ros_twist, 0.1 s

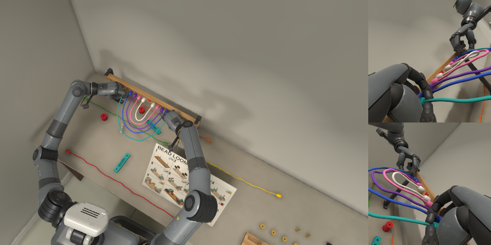R 649 22 261, 32 38 -87, 43 76 49, 0, tips 18 38 107, 24 53 109, 6 45 63, -14 43 56. L 669 274 256, 35 -53 -77, -42 65 -63, 0, tips 17 -39 107, 25 -54 108, 6 -45 64, -14 -43 56. Base. Camera 93 -249 1465, 43 14 -89, 43 -90 7

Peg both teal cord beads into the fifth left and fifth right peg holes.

right_twist: {linear: {x: 0.024, y: 0.005, z: -0.004}, angular: {x: 0.00, y: 0.00, z: 0.00}}
right_gripper: {position: 0.000}
right_thumb: {thumb_x: 0.000, thumb_y: 0.000, thumb_z: 0.000}
right_index: {index_x: 0.000, index_y: 0.000, index_z: 0.000}
right_middle: {middle_x: 0.000, middle_y: 0.000, middle_z: 0.000}
right_ring: {ring_x: 0.000, ring_y: 0.000, ring_z: 0.000}
left_twist: {linear: {x: 0.020, y: -0.001, z: -0.004}, angular: {x: 0.00, y: 0.00, z: 0.00}}
left_gripper: {position: 0.000}
left_thumb: {thumb_x: 0.000, thumb_y: 0.000, thumb_z: 0.000}
left_index: {index_x: 0.000, index_y: 0.000, index_z: 0.000}
left_middle: {middle_x: 0.000, middle_y: 0.000, middle_z: 0.000}
left_ring: {ring_x: 0.000, ring_y: 0.000, ring_z: 0.000}
cmd_vel: {linear: {x: 0.000, y: 0.000}, angular: {z: 0.00}}
